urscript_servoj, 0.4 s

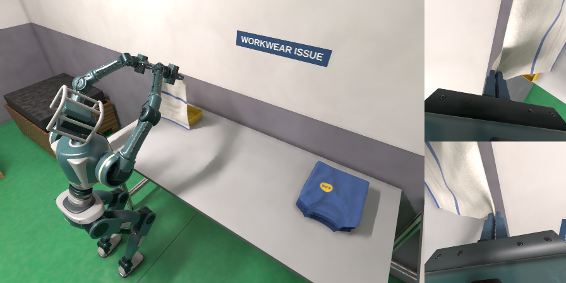R joints 132 8 -112 45 96 -64 -51, 691 -103 1229, 83 -1 -56, 56 -1 83, 5. L joints 133 17 -109 54 92 -63 -51, 685 148 1233, 84 0 -54, -54 0 -84, 4. Torso joints 258. Base. Camera -340 -1067 1923, 62 43 -66, 58 -82 0
servoj([2.3021, 0.1390, -1.9464, 0.7912, 1.6803, -1.1199, -0.8900]) # right
rq_move(244) # right
servoj([2.3139, 0.2948, -1.8995, 0.9424, 1.6000, -1.1032, -0.8863]) # left
rq_move(247) # left
set_torso([0.258])
set_base([0.000, 0.000, 0.0000])

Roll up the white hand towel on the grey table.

servoj([2.3270, 0.2072, -1.9562, 0.9604, 1.6714, -1.1436, -0.7988]) # right
rq_move(242) # right
servoj([2.3468, 0.3469, -1.9380, 1.0836, 1.6209, -1.1207, -0.8098]) # left
rq_move(254) # left
